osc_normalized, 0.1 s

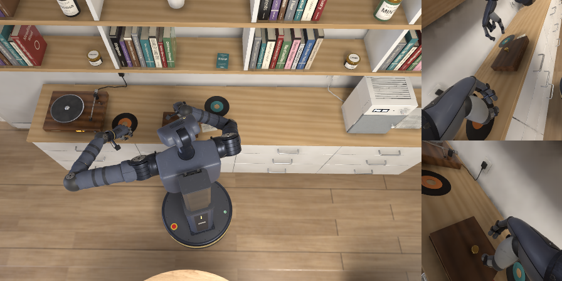R 461 -31 165, 1 0 -100, 99 16 1, 44, tips 15 17 124, 23 76 125, 6 76 126, -10 40 66, -22 39 60. L 418 305 122, 10 -13 -99, -54 82 -17, 11, tips 15 -34 124, 24 -60 125, 6 -60 125, -10 -41 66, -21 -39 59. Base. Camera -514 47 1829, 41 -12 -91, -28 -96 0

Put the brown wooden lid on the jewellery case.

done
